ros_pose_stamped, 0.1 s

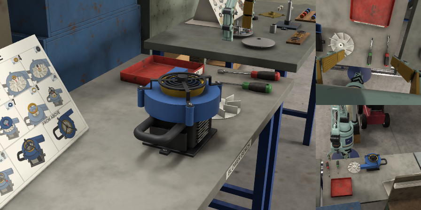R 512 -406 195, 0 0 -100, -50 -87 0, 176. Base. Camera 817 1106 603, -3 -92 -40, -100 3 0
pose: {position: {x: 0.5121, y: -0.4058, z: 0.1951}, orientation: {x: -0.966, y: 0.259, z: -0.001, w: 0.001}}
gripper: {position: 0.1759}
base: {forward: 0.0000, left: 0.0000, turn_left: 0.000}

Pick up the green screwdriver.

pose: {position: {x: 0.5075, y: -0.4041, z: 0.1894}, orientation: {x: -0.966, y: 0.259, z: -0.001, w: 0.001}}
gripper: {position: 0.1760}
base: {forward: 0.0000, left: 0.0001, turn_left: 0.000}
